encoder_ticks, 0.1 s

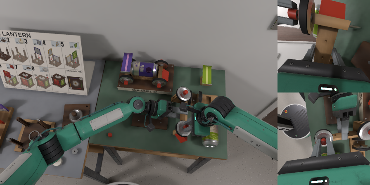R joints 32 86 -53 127 -93 60 -43, 399 -355 140, 7 34 -94, 99 -17 1, 17. L joints 45 -9 -77 59 108 -35 16, 478 -356 59, -16 -93 -34, 6 33 -94, 51. Torso joints 746. Camera 142 -183 1046, 42 0 -91, -9 -100 -4
2410,3027,1445,3498,994,2726,1556,17,2562,1945,1169,2724,3277,1652,2230,51,746

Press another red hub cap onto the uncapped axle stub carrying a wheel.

2409,3027,1444,3498,993,2725,1555,0,2561,1946,1170,2725,3277,1653,2228,41,747
